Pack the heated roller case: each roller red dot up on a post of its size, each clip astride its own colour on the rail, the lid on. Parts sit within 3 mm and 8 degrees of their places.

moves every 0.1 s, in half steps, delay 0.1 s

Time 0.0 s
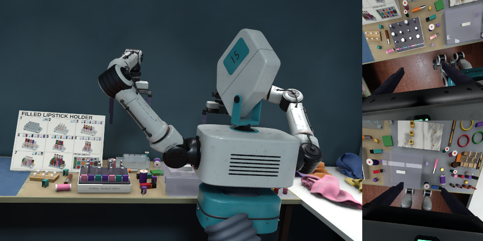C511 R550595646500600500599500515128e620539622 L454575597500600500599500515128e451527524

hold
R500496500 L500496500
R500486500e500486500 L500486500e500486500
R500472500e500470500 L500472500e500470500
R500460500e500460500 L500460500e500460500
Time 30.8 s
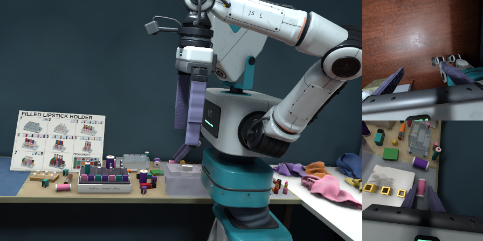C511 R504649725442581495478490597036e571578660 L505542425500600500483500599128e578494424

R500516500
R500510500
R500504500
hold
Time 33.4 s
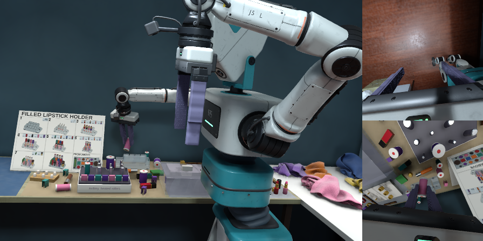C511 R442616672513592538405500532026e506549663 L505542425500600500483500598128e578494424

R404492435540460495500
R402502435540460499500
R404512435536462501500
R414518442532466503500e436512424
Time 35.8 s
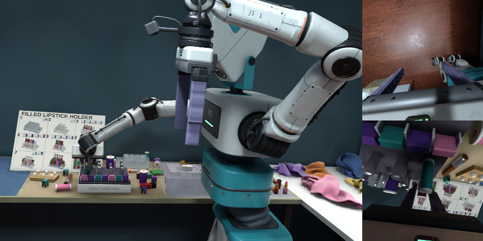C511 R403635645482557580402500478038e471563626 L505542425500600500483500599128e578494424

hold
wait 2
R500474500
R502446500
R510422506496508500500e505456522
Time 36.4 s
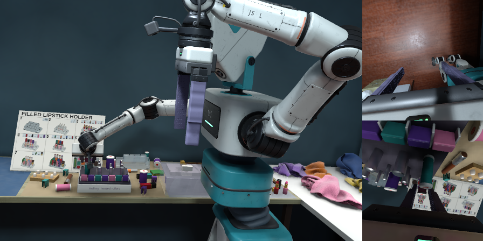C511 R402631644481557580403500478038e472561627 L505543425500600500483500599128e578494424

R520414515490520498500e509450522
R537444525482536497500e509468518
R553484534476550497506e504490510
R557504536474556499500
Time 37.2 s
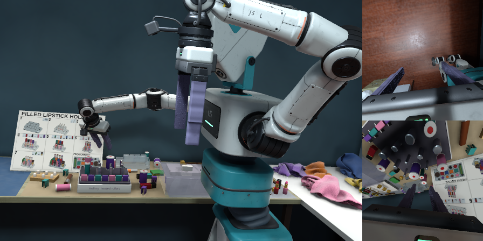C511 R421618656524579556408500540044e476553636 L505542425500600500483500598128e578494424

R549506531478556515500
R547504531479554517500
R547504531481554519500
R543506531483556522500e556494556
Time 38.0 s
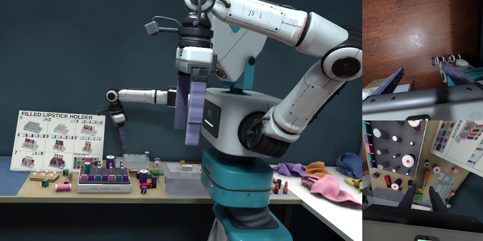C511 R441621671523597507472499596044e498552659 L505543425500600500483500598128e578494424

R539506539495554526500
R537506539499556526500
R539506541501556526500
R539508541503556526500
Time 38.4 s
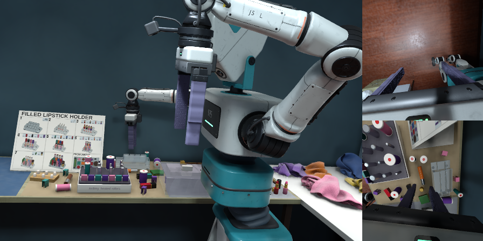C511 R450622679504600500515500599044e519551668 L505542425500600500483500598128e578494424

R539510543505556526500
R537510545507556526500e590490507
R539510547509556524500e584494500
R541510547511556524500e576494496
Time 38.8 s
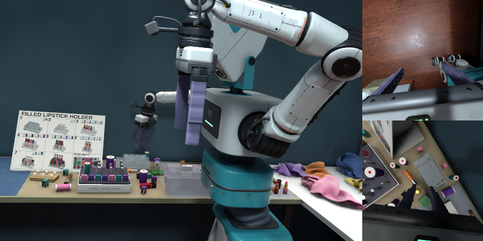C511 R458624689484598507555502583044e540548671 L505543425500600500483500598128e578494424

R541512547513556522500
R543514549515556520500
R545514551519556519500
R547518551522558517500
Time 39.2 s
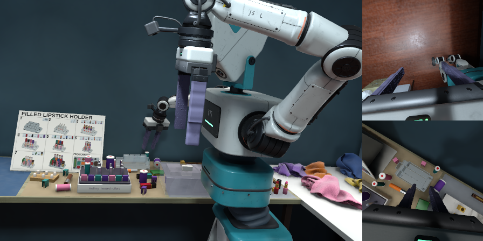C511 R468627700476593528585506553044e555546670 L505543425500600500483500598128e578494424

R547524549524558513500e510504498
R543534543522550509500
R535540537518542505500
R525536525514528502500
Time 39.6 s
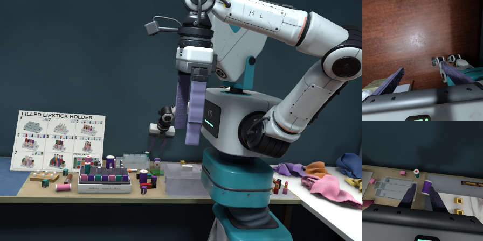C511 R478633711484585551598509517044e558546669 L506542425500600500483500599128e578494424

R514524512508514500500
R508512504502506500500
R502504500500502500500
hold
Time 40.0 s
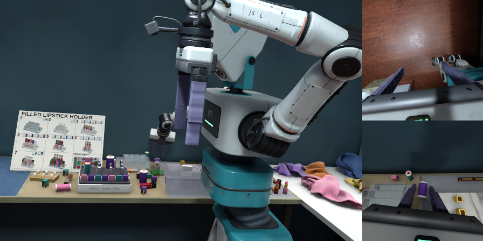C511 R480638713489582557599509507044e554547670 L505542425500600500483500599128e578494424

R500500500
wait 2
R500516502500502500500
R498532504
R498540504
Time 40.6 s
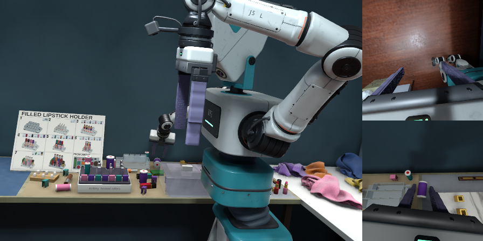C511 R480640714489582557599509506044e553547670 L506543425500600500483500599128e578494424

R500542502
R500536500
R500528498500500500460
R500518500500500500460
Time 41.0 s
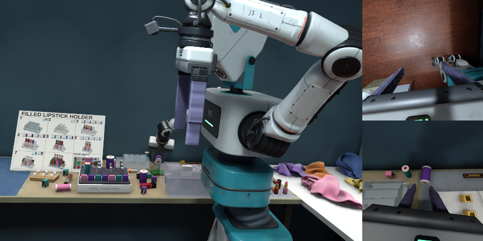C511 R480649714489582557599509506044e547548671 L505542425500600500483500599128e578494424

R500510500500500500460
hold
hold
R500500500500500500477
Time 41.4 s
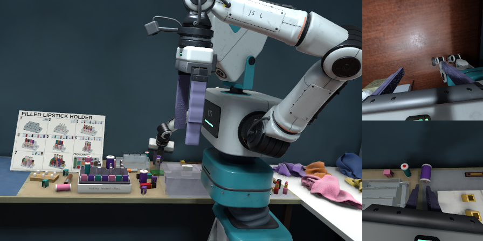C511 R480651714489582557599509506012e545548671 L505542425500600500483500599128e578494424

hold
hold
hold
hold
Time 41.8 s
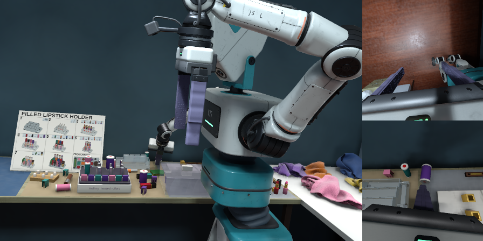C511 R480651714489582557599509506000e545548671 L505542425500600500483500599128e578494424

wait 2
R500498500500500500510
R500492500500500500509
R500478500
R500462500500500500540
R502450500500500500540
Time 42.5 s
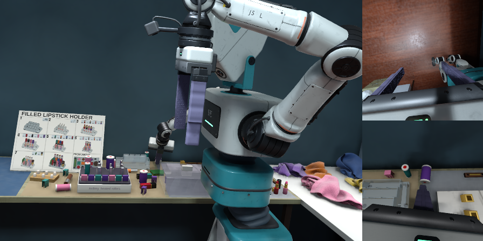C511 R480649714489582557599509506004e547548671 L505542425500600500483500599128e578494424

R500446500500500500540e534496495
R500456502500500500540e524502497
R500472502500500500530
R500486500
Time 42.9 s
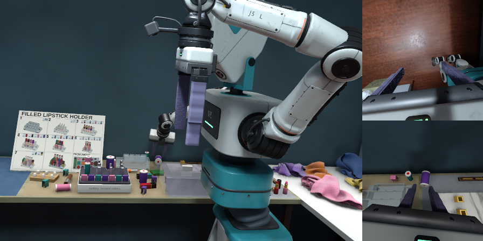C511 R480638714489582557599509506049e553547670 L505542425500600500483500599128e578494424

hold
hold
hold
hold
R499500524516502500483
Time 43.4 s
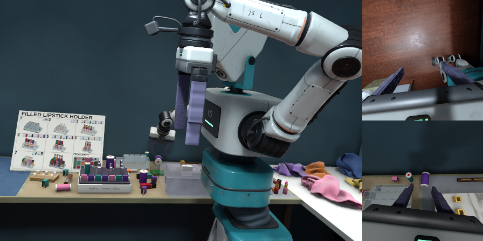C511 R480636714489582557599509506061e554547670 L505542425500600500483500599128e578494424

R501500548530502501500
R500504562536502501500
R500504564538502503500
R501504548532502503500
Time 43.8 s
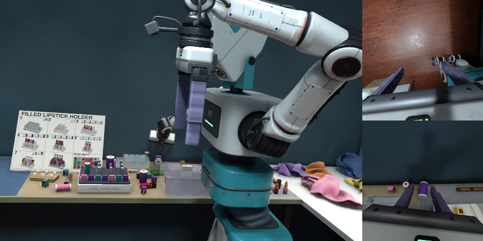C511 R480636725490567573599508506046e549547671 L505542425500600500483500598128e578494424

R499508528520502501500
R500520512
R502532504502500500500
R502542500
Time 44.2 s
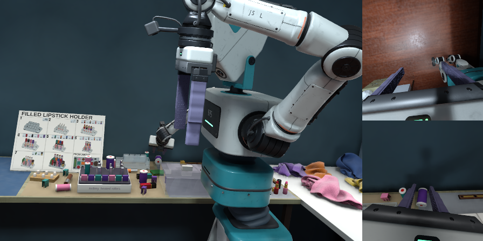C511 R480640730490557581599508506044e542549671 L505542425500600500483500599128e578494424

R500544500
R498538498
R500530498500500500460
R502520500500500500460
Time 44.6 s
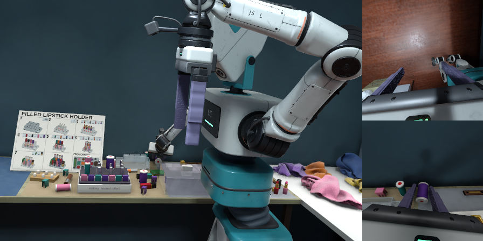C511 R480649730490557582599508507044e534551671 L505542425500600500483500599128e578494424

R500510500498500500460
hold
R500500500500500500464
hold
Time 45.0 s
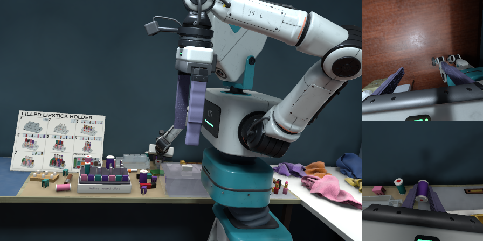C511 R480651730490557581599509507035e532552671 L505542425500600500483500599128e578494424

hold
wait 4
R500474498
R496446496498496500500
R481426479490482500500
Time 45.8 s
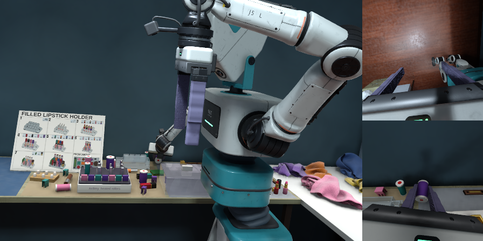C511 R480647730489557581599508507035e534551671 L505542426500600500483500599128e578494424

R463418459484466498500
R452430443478452495500
R442448432474444491500
R440464428474440487500
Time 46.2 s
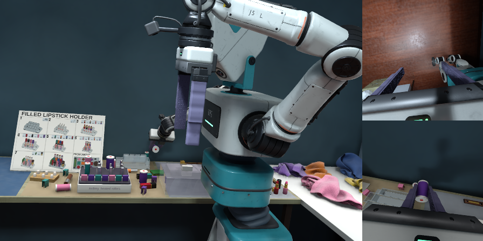C511 R472631720470569566594508534035e553544670 L506543425500600500483500599128e578494424

R442478426474438483500
R444482426479440479500
R446482426483440475500
R448484424485440472500
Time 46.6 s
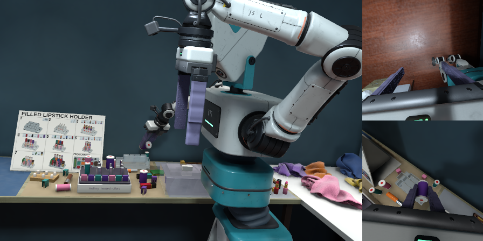C511 R459625704458583536570505571035e555536669 L506542425500600500483500599128e578494424

R452484427487440472500
R454484427491440472500
R454482427493442472500
R456482429495442470500
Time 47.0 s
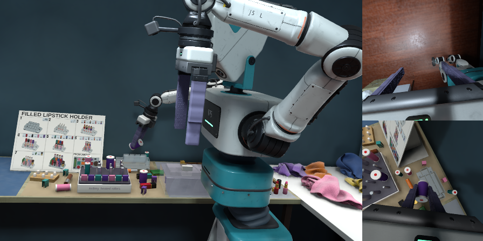C511 R449621687467594511532501595035e545538670 L506542425500600500483500599128e578494424

R458482433497442470500
R458484435501442470500
R460484437503444470500
R460484439507444470500
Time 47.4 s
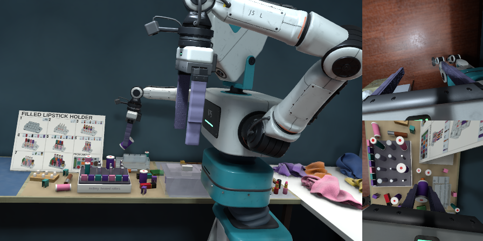C511 R439617672488599498487500599035e525549670 L505542426500600500483500599128e578494424

R460484441511442472500e389530457
R458486443515442472500
R456486445517444474500
R456496445519444477500
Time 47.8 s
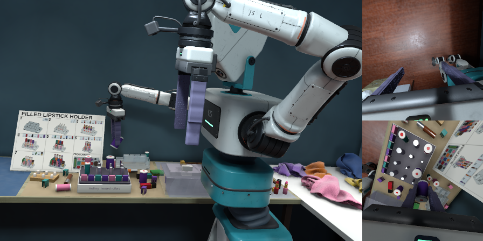C511 R430614659509599505446500584035e501556660 L505542425500600500483500599128e578494424

R454502447521444479500
R451510449525442481500
R449516449526442485500
R447520448526444489500
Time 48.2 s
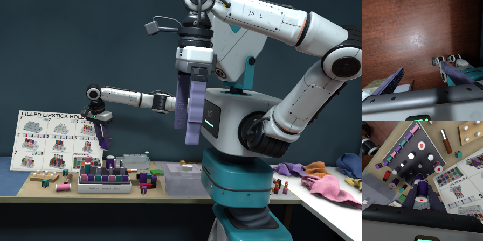C511 R419615647518594529415500553035e482558644 L505542425500600500483500599128e578494424

R447522448526444491500
R453522455524450493500
R459518461520458497500
R471512473514470498500
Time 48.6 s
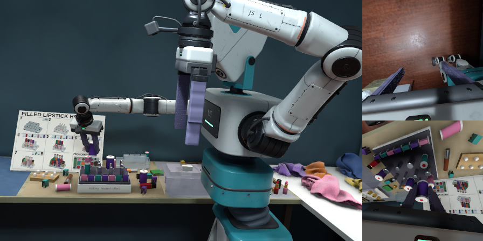C511 R409620636508585552401501515035e473560630 L505543425500600500483500599128e578494424

R482508483508482500500
hold
R498502498
hold
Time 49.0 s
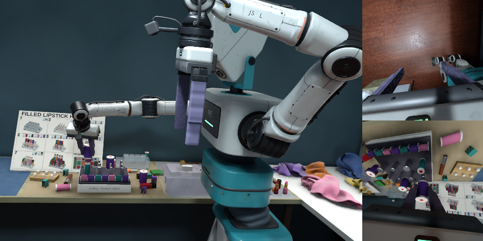C511 R405621633502582557400500503035e471561627 L505543425500600500483500599128e578494424

R500500500
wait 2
R502516498
R502534496
R500542498502500500500
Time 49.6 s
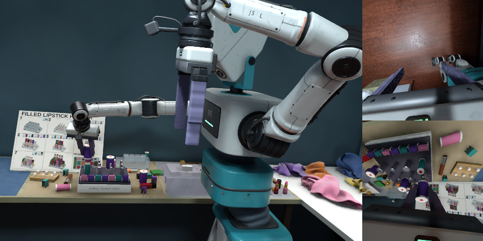C511 R405622633502582557400500504035e472562627 L506542425500600500483500599128e578494424

R500544500
R500542500e500512494
R500538500
R500530500
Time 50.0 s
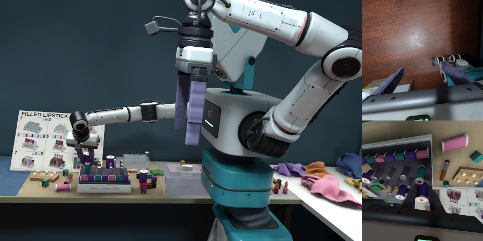C511 R405632632502582558400500504035e471566625 L505543425500600500483500599128e578494424

R500524500500500500511
R500514498
R500510498
R500510498
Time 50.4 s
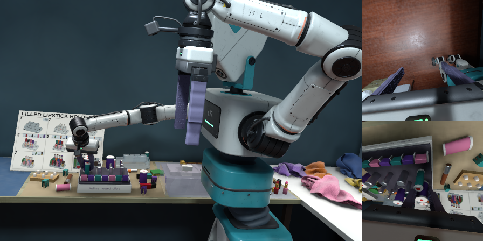C511 R405637633502582558400500504035e471568623 L506542425500600500483500599128e578494424

hold
hold
hold
hold
R500476500
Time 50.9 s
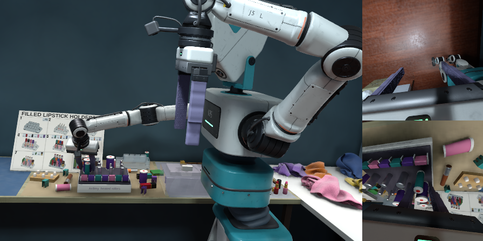C511 R405638632502582558400500504046e471568623 L505542425500600500483500599128e578494424

R500448500
R502422504498500500500
R508410514498498500500
R527430543496496500500
